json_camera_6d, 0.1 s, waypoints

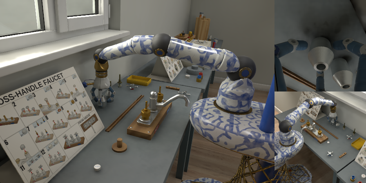R -187 59 1223, -5 92 39, 4 -39 92, 56, tips 0 -36 137, 31 18 137, -31 18 137. Base. Camera 556, 5 -92 -38
{"arm": {"position": [-0.187, 0.059, 1.223], "rotation": [-0.998, -0.059, 0.017, 0.038, -0.392, 0.919], "gripper": 0.056, "thumb": [0.000, -0.036, 0.137], "index": [0.031, 0.018, 0.137], "middle": [-0.031, 0.018, 0.137]}, "base": [0.000, 0.000, 0.000]}

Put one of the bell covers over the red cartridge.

{"arm": {"position": [-0.188, 0.058, 1.223], "rotation": [-0.998, -0.062, 0.015, 0.038, -0.392, 0.919], "gripper": 0.055, "thumb": [0.000, -0.036, 0.137], "index": [0.032, 0.017, 0.137], "middle": [-0.033, 0.019, 0.137]}, "base": [0.000, 0.000, 0.000]}
